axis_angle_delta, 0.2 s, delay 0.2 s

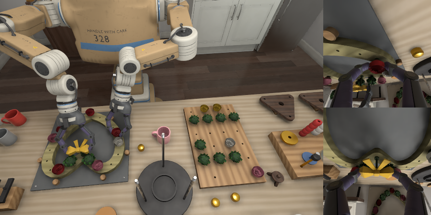R 571 -134 86, 56 1 -83, -1 100 0, 71, tips 0 -46 146, 0 42 146. L 494 -8 52, 49 -28 -83, 49 87 0, 30, tips 0 23 145, 0 -23 146. Base. Camera 855 154 655, -62 5 -79, 9 100 -1

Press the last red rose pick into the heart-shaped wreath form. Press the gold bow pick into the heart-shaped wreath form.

right position: -0.1 0.1 -1.4; rotation: -0.02 0.97 0.26 0.2; gripper: 5.6; thumb: 0.0 3.7 -0.9; index: 0.0 -5.0 -1.8
left position: -0.2 0.1 -1.3; rotation: 0.68 0.23 -0.69 0.1; gripper: 1.5; thumb: 0.0 -3.0 -1.4; index: 0.0 4.3 -2.3
base: 0.0 0.0 0.0
